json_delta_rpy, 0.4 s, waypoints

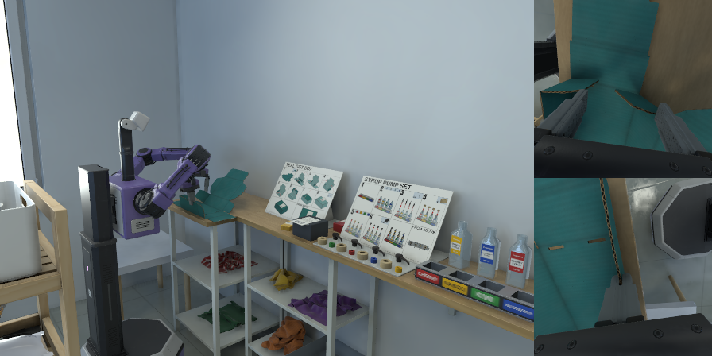R 374 -24 63, 13 0 -99, -99 1 -13, 2. L 505 148 90, -15 -5 -99, 99 -2 -15, 93. Base. Camera -615 -1943 602, 60 77 -19, 79 -62 0

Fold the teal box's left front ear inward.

{"right": {"position": {"x": 1.4, "y": -0.2, "z": -4.7}, "rotation": {"roll": -0.2, "pitch": 0.2, "yaw": 0.3}, "grip": 0.00}, "left": {"position": {"x": -27.9, "y": 0.5, "z": 1.1}, "rotation": {"roll": -0.1, "pitch": -1.1, "yaw": 0.1}}}
